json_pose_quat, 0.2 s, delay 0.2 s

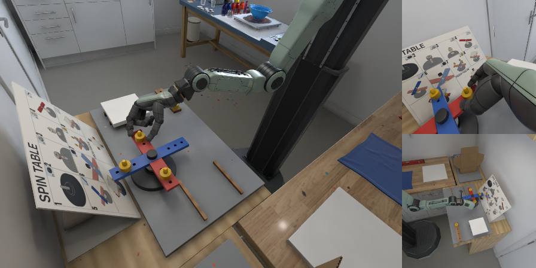R 772 -84 123, 62 46 -63, 59 -80 -1, 27, tips 19 24 149, 19 88 150, 8 52 88, -13 48 78. Base. Camera 933 363 606, -49 -50 -71, -79 61 11
{"arm": {"position": [0.772, -0.084, 0.123], "rotation": [0.137, -0.859, -0.281, -0.405], "gripper": 0.027, "thumb": [0.019, 0.024, 0.149], "index": [0.019, 0.088, 0.150], "middle": [0.008, 0.052, 0.088], "ring": [-0.013, 0.048, 0.078]}, "base": [0.000, 0.000, 0.000]}

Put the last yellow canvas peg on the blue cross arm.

{"arm": {"position": [0.745, -0.103, 0.140], "thumb": [0.019, 0.023, 0.149], "middle": [0.007, 0.053, 0.089], "ring": [-0.013, 0.048, 0.079]}}
